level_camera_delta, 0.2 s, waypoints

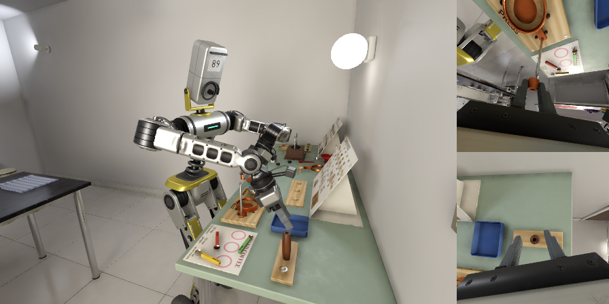R 156 369 586, 50 87 -6, -12 0 -99, 45. L 49 319 846, -61 75 -26, 39 0 -92, 21. Base. Camera 1314, -1 26 97, 100 5 0

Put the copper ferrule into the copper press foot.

R500500500 L488504490500500500479 B500500500
